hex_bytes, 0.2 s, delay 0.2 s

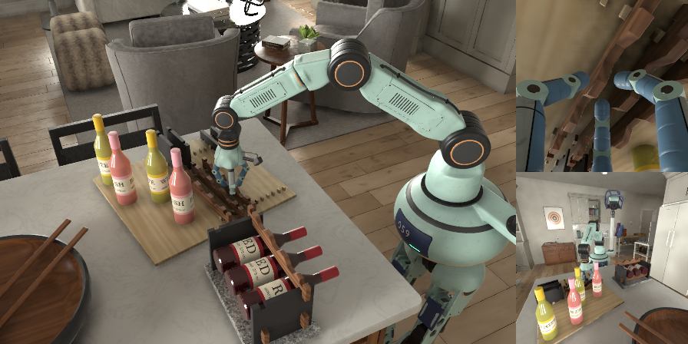R -93 902 1134, 1 100 0, -81 1 -59, 32, tips 0 -24 146, 20 12 146, -21 12 146. Base. Camera 954, -1 60 80, 100 2 0

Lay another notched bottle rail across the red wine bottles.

8037FE80B800800800C7A800800800800800800800800800800800800
